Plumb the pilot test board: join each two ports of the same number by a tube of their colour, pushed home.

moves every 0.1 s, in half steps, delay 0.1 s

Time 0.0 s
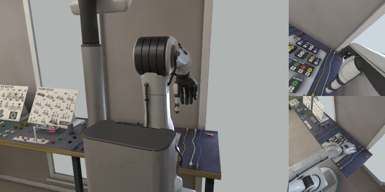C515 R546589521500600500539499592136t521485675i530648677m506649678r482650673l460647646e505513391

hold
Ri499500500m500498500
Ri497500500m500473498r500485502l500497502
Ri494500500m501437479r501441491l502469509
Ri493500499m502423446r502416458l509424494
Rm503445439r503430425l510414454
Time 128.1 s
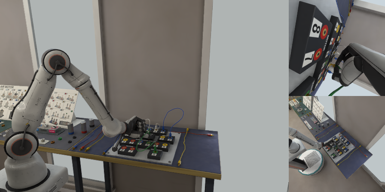C515 R504639538591537519477507597000t524551655i527577657m509564588r486562579l469560572e406522467

R499520496497500495500
R498522499t501509496i501491495
R498516499t501508497i501492496
R498510499
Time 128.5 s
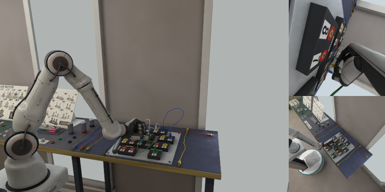C515 R504643538592535518477509597000t524551655i527577657m509564588r486562579l469560572e409524469

R497510497
R498508499
R498504499
R498504499t501509496i501491495
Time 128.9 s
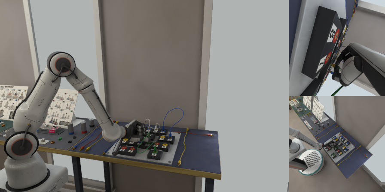C515 R504645538592535519477509597000t524551655i527577657m509564588r486562579l469560572e411525470

Rt502511495i502489494
Rt502513494i502488493
Rt503514493i503486492
Rt503519491i503482489m500499501r500499501l501500501
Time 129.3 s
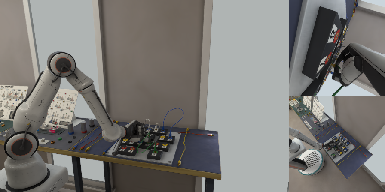C515 R504645538592535519477509597000t523551655i526577657m509564588r486562579l469560572e411525470

R500504498t505529483i505473481m500499502l501499502
R497508497t506534479i506468476l501499501
R497510495m500501500
R497512495r500500499l500501500
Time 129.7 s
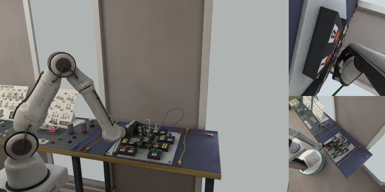C515 R504646538592535519477509597000t523552655i526578657m509563590r486561580l469559573e411525470

R497516495t507534478i508467475m500500499
R497518495
R499516494
hold
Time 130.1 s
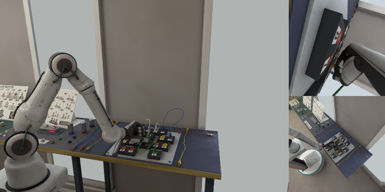C515 R504647537592534519477508597000t522553655i526578658m509564589r486561580l468560573e412526470

hold
R499506496t507531481i507470478m500500501r499500500l501499501
R500500500t505517490i504484488m500500503r499500504l502497503
R500498500t502500498i500502497m500500509r500495508l501497509
R500496500500498502500t502494500i499509499m500498509r500498507l501497510
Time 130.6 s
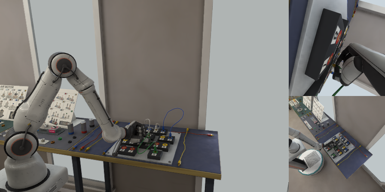C515 R504647537592535518477509597000t523552655i526578658m509564590r485560581l469558574e411526470

R500492500505498511500t501493501i499510500m500499507
R502486500507500521500t501493501i499508501r500500503
R503482497508500527500t500497500i500502500m499500503r500500503l501500502
R503480497511500528500m499500503r500500503
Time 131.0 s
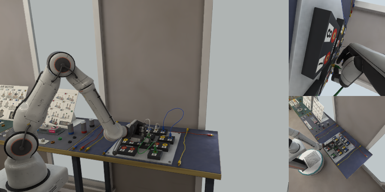C515 R504646538589542520476504597008t524546655i525588657m509562600r486558589l469555583e410525468

R503480497511500528500t500501500i500499500m500500503r500500503
R505478497508500527500m500500503r500500503
R505480497507500523500t500501500m500500503r500499502
R503484497507500519500
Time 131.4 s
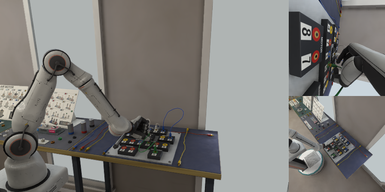C515 R505642538578558524476492597008t525546655i525588657m509562603r486557593l470555585e408522464

R501488498505500513500
R500492500m500500501
hold
hold
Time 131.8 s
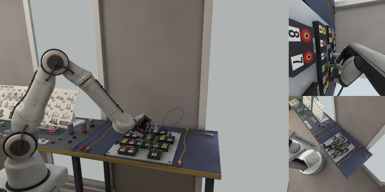C515 R505640537572564526477486596008t525546655i525588657m509562605r486557594l470555585e408522462

R498498499
hold
hold
hold
hold
R498498499
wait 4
Rt500504500i501495500
hold
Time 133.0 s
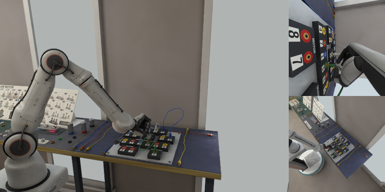C515 R505640537572564526477486596007t525546655i525588657m509561605r486557594l470555585e407522462

R500496500t500504500i501495500
Rt500503500i500495500
Ri500495500
Rt500503500i500495500
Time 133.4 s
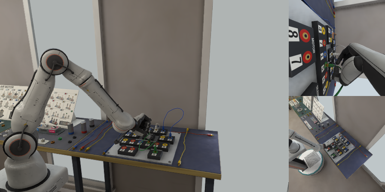C515 R505640537572564526477486596000t525551655i526581657m509562605r486557594l470555585e407522462

Rt500503500i501495500
Rt500504500i501495500
Rt500504500i501495499
Rt499504500i500495499
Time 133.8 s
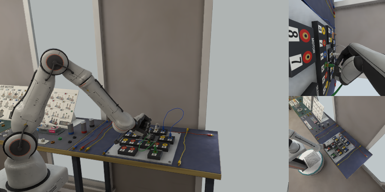C515 R505640537572564526477486596000t525554655i527576657m509562605r486557594l470555585e407522462

R498500499t499505500i500495499
Ri500499499
Rt501507496i501493495m500500499l500500499
Rt503519489i504480487m500500496r500501497l500501497
Rt505530480i507470478m500499495r500500496l501500496
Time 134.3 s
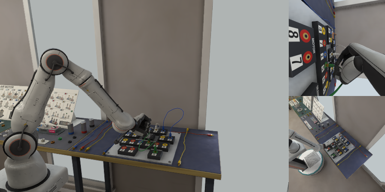C515 R505640537572564526477486596000t524557655i526575657m509562605r486557593l470555584e407522462

Rt506533477i508468475m500500495r500500496l501501496
Rm500500495r500500496l501501496
Rm500500496r500500496l501501496
R500500498m500500496r500501496
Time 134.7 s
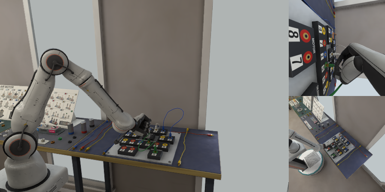C515 R505640537572564526477486596000t524558655i527574657m509562598r486557588l470557579e407522462

R500504498m500500496r500501496l500501497
R498508499m500500496r500501496l500501497
R496510499m500500496r500501496l500501497
R493512497m500501496l500501497
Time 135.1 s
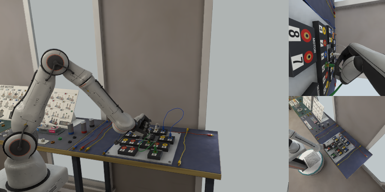C515 R505641537572564526477486596000t524558655i527574657m509562593r486558583l470558575e408522463

R493512497500500502500r499502498
R493516497m500502498r499502498
R495522495l500501499
R495526495r500502499
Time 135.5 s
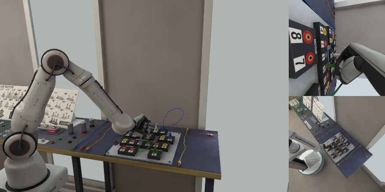C515 R504641537572564527477486596000t524558654i527574657m509563589r486560580l469559573e408522463

R497528497
R497532497
R497536497
R497538497
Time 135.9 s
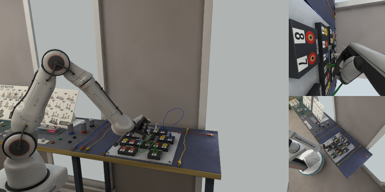C515 R504642537572564527477485596000t525558654i527574656m509564589r486561580l469560572e409522463

Rt506532479
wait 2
R501540498
R504542499
R504540499
